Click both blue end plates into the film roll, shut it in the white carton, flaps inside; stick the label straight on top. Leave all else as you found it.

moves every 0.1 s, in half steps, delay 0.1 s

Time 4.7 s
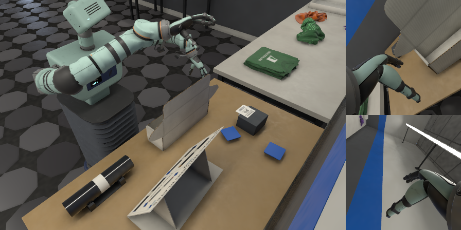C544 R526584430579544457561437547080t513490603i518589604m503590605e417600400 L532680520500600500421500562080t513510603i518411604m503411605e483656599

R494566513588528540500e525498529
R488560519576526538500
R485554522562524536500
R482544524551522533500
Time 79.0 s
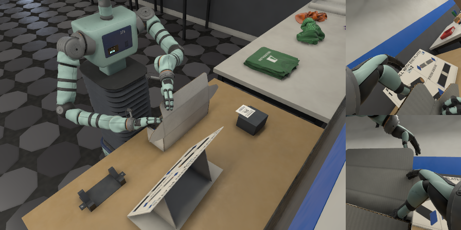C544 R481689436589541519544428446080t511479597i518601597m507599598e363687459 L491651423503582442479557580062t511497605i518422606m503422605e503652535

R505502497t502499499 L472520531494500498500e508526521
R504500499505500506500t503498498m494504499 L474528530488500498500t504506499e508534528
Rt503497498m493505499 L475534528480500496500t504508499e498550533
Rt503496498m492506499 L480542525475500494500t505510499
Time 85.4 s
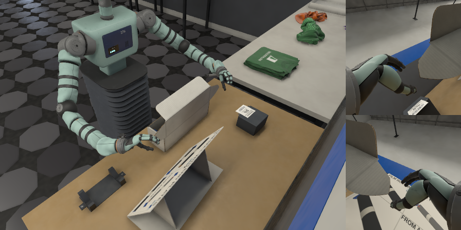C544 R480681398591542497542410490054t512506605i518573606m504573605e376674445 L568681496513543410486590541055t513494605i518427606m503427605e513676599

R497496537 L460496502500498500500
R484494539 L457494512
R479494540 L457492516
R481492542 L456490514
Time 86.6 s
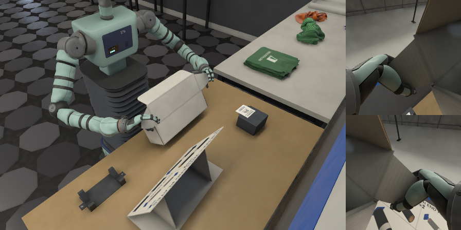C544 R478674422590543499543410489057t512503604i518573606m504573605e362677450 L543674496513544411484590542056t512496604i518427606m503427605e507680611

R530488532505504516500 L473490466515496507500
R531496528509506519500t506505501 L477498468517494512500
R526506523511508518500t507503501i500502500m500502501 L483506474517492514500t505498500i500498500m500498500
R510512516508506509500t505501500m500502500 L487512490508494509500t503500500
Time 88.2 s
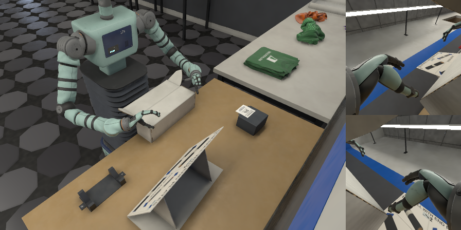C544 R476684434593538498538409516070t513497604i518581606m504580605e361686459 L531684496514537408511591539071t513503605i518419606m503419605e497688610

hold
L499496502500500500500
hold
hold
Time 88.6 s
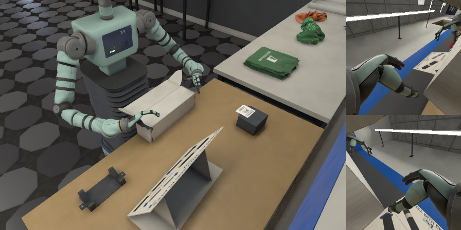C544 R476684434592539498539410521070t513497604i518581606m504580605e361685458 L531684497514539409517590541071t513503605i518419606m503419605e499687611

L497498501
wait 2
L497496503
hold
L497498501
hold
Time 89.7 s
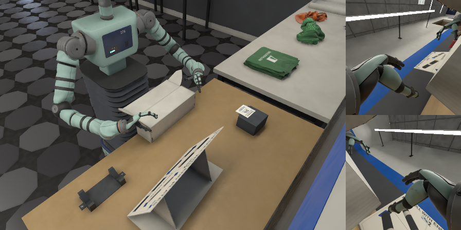C544 R472684430592540498539410521070t513497604i518581606m504580605e359684457 L535684501514539409516590541071t513503605i518419606m503419605e499686613

R468500467 L529500536
R468500467 L529500536
R470502468 L529500534
R471500466 L529502534
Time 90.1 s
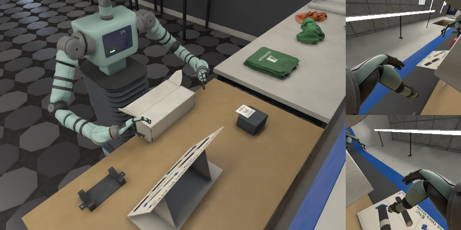C544 R465685422592539498539410521070t513497604i518581606m504580605e356682456 L541685509514539409517590541071t513503605i518419606m503419605e500684617

R477500474 L521500527
R488498490 L508498513
hold
hold
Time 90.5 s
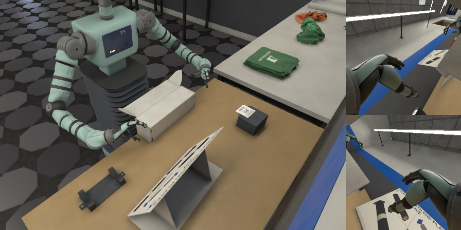C544 R462685418592539498539410521070t513497604i518581606m504580605e355681455 L545685512514539409517590541071t513503605i518419606m503419605e500683619

hold
R489506507490500499500t500507500i500495500m500494500 L491506510499500489500t500496500i500504500m500506500
R478516516478500497500t500512500i500490500m500489500 L481516519500498479500t500490500i500510500m500511500
R470522522470500497500t500513500i500489500m500488500 L475520528501498471500t500489500i500511500m500512500
R468526523466502496500t500512500i500490500m500488500 L470524530501498465500t500490500i500510500m500512500
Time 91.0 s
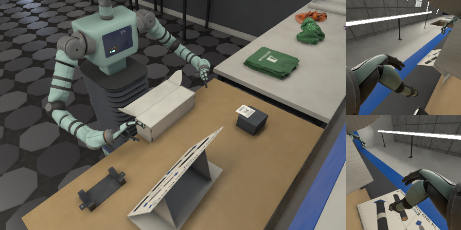C544 R459688420592538493538413531056t513505604i518574606m504573605e352682458 L542688515519538409526587542058t513497605i518425606m503426605e496685621

R465526525464502495500t500512500i500489500m500489500 L470528530501498465500t500491500i500510500m500512500
R465526525463500497500t500504500i500490500m500495500 L472528531501500465500t500490500i500510500m500505500
R468528523465500498500t500503500i500495500m500495500 L472528529503500463500t500491500i500505500m500505500
R469528524466502496500t500503500i500497500 L470528528503498463500t500497500i500504500
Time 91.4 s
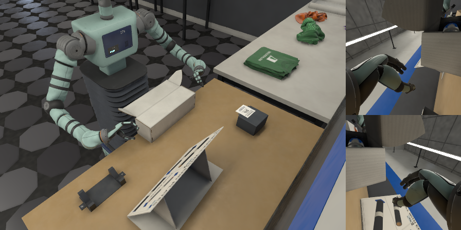C544 R452694425593532482536424554033t513516604i518562606m504562605e347685464 L536695522530531410549576543036t513486605i518437606m503437605e489687626

R471526527464502495500i500496499 L471526527501498465500m500501500
R473526527463502497500t501515496i500489497m500495498 L469524524501498465500t500494498i500507498m500503499
R475526526465500498500t500502500i500499500m500499500 L468524521501498465500t500498500i500501500m500501500
R477524526465500498500t500499500i500503500m500501500 L469524518501500465500t500499500
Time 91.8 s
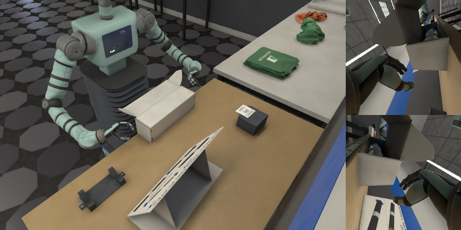C544 R445701431593523473535441572020t513523603i518554604m504558604e342686470 L530701528540522411567559545027t513481604i518442605m503440605e482688630

R481522528463502497500i500506501 L470524516501500465500
R483522528463502497500 L471522514502498465500i500499500
R485520529463502497500 L469520511503498463500
R486518531464500495500 L467518511501498463500
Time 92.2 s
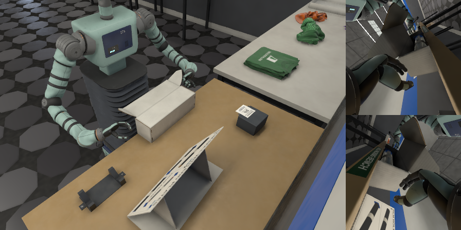C544 R441706436593512466535462586027t513520604i518560605m504560605e339688476 L524706531545511412580538546028t513481605i518440606m503440605e476689632

R486518531466500496500 L468520509501498465500
R489518530465502498500 L469518507501498465500
R492520531463502497500 L468518503501498465500
R498518535466502496500 L465518498502498465500e470508497
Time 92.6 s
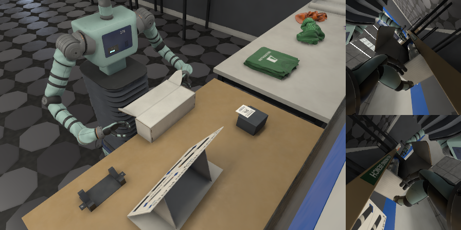C544 R439711443593499464536487592028t513519604i518560605m504560605e337689481 L517710532548498412587514548028t513481605i518440605m503440605e469691633

R510512541473502498500 L462514486503500471500e471510493
R522508543482500498500 L462508474502500482500
R532504539490500499500 L465504464500500492500
R535500534 L470500461
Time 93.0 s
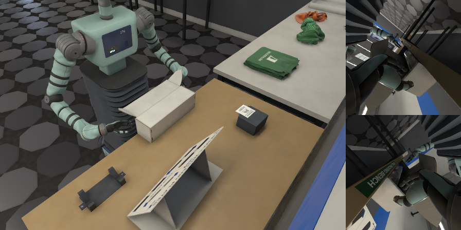C544 R442714452593490464537503593028t513519604i518560605m504560605e338692487 L508713528548490413587497548028t513481605i518440605m503440605e464693630

R523498522 L482498476500500500500
L494496492
hold
R497496501
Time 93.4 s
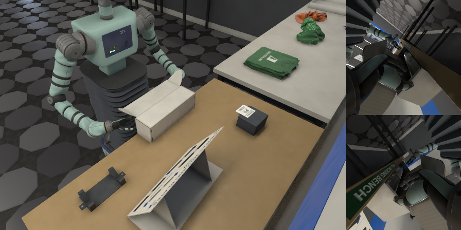C544 R446714455593490464537504593028t513519604i518560605m504560605e339693488 L505714523548490413587497548028t513481605i518440605m503440605e463694629

hold
hold
L502498501
hold
hold
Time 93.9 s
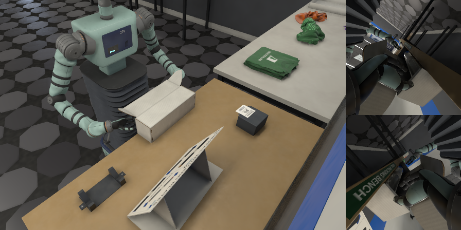C544 R446714455593490464537504593028t513519604i518560605m504560605e339693488 L506714523548490413587497548028t513481605i518440605m503440605e463694629

hold
R513482492 L511482491
R524468482 L521468479
R527466479e519502481 L524466476
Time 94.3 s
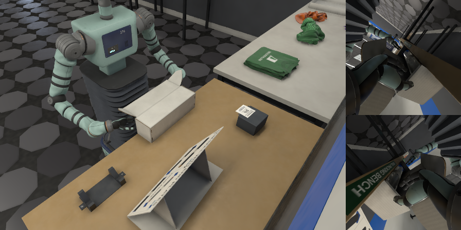C544 R449710453593490464537504593028t513519604i518560605m504560605e341693485 L508710521548490413587497548028t513481605i518440605m503440605e466694628

R524474482t500502500i500498500m500498500 L522474477t500496500i500503500m500503500
R513508492t500504500i500496500m500496500 L510508488t500494500i500505500m500505500
R503540499m500496500 L503538499i500505500m500505500
R499530502t500504500i500496500m500496500 L497530501t500495500i500506500m500505500
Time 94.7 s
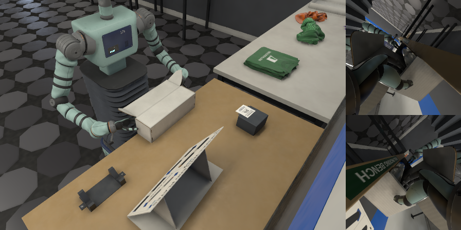C544 R452712451593490464537504593022t513522604i518557605m504557605e345694484 L511712518548490413588497548020t513477605i518444605m503444605e469695624

Rt500503500i500496500m500496500 Lt500495500i500506500m500505500
Rt500503500i500496500m500496500 Lt500495500i500506500m500505500
Rt500503500i500496500m499496500 Lt500495500i500506500m500505500
Rt500503500i500496500m499495500 Lt500498500i500506500m500505500
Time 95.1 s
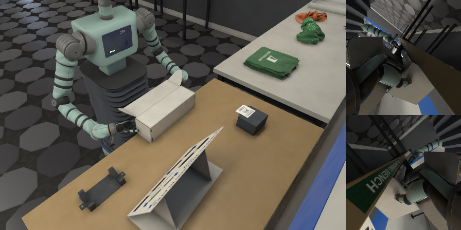C544 R452714451593490464537504593014t513526604i518552605m504552605e345694484 L511714518548490413587497548009t513472605i518451606m503450605e469696624

Rt500503500i500496500m500495500 Lt500500499m500505500
Rt500498500i500496500m500495500 Lt500496499i500503499m500501499
Ri500496500m500495500 Lt501489496i499506497m500502498
Ri500495500m500500499 Lt501482495i499509496m500503498
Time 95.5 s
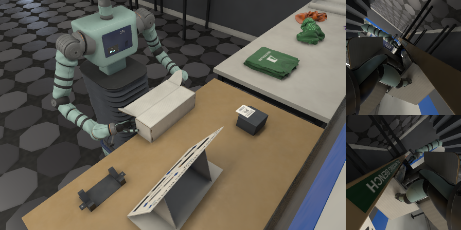C544 R452714451593490464537504593010t513525604i518548605m503548606e345694484 L511714518548490413587497548007t513472605i518453606m503452605e469696624

R500496500t500501500i500499500m500499500 Lt501481493i499511495m500505497
R501492498503500503500t500508498i499496498m500498498 L500492500503500503500
R501488496508500509500t501514496i499493496m500495498 L503486499506500508500t502484494
R504480495512500514500t501516495i499491496m501494497 L506478495510500514500
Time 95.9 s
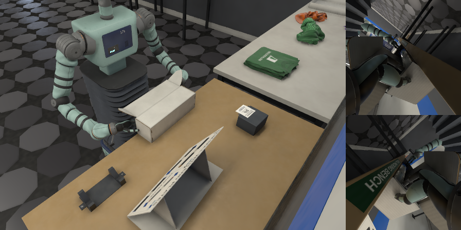C544 R453713450593495464537502593006t513527604i517546605m503547605e345694482 L511713518548494413587498549005t513470604i517452606m503451605e470695624

R506474494516500517500 L508474494517500518500
R509470492519500521500t501513496 L509472492521500521500
R509472492517500520500i500491496 L509472492517500520500
R504484495509500511500
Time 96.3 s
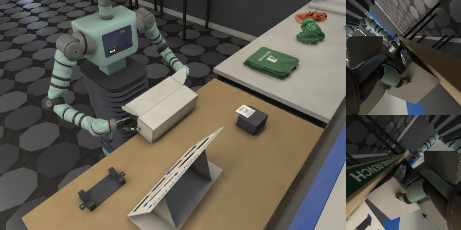C544 R455708448592513464537496593005t513528604i517546605m504547605e342688474 L514708516548513413587504549005t513470604i517452605m503451605e480690628

R500492500 L500492500501502504500
hold
L497496501500500500500
hold
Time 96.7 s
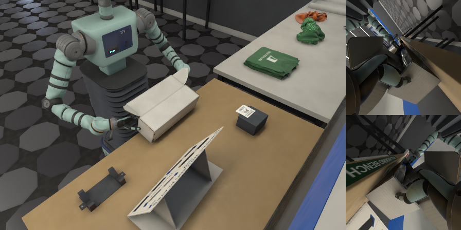C544 R455708448592515464537495593005t513528604i518546605m504547605e342688473 L514708515548515413587506549005t513470604i517452605m503451605e481689628

hold
R503490499506498506500 L503488497506500506500
R508482494514498515500 L509480492512502514500
R514476488518500522500 L514476490518502522500
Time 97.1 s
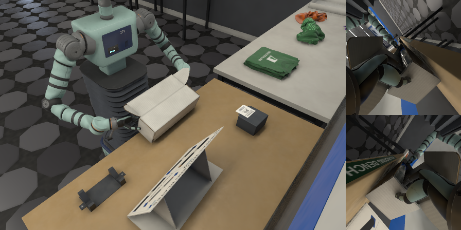C544 R456706448591522465537492593005t513528604i518546605m504547605e342685468 L515706515546521414587508549005t513470604i517452605m503451605e486687629

R517474484521500526500 L517472484523500526500e575456494
R520472483525500527500 L520470483523500526500e578452486
R521474481525498529500 L522472484525500529500t500484494i499512495m501506498e576450480
R523476480525498529500 L522474482524502531500e570452471
